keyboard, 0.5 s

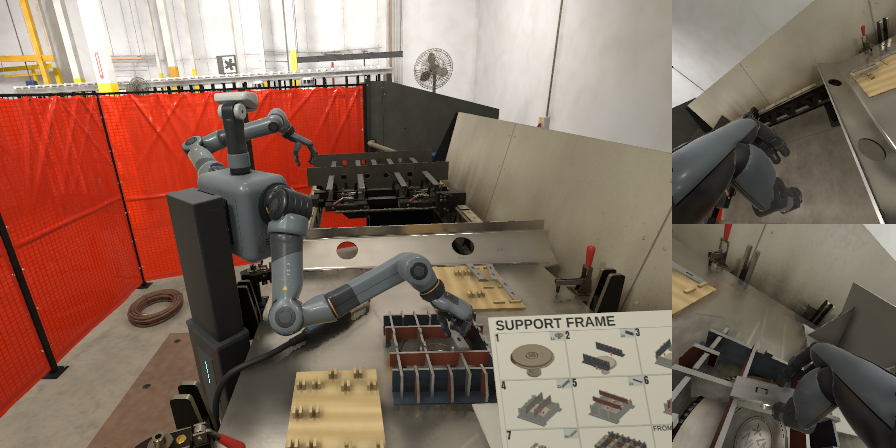R 283 616 828, 2 100 4, 95 -1 -30, 9, tips 15 29 123, 25 63 124, 6 45 63, -14 43 56. L -149 289 1638, 1 100 -1, -92 0 -38, 45, tips 17 -16 123, 26 -78 125, 6 -77 125, -15 -78 121. Base. Camera 714, -2 34 94, 100 5 0

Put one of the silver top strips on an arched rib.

R> a1 f1 x9 thumb 1 0 0
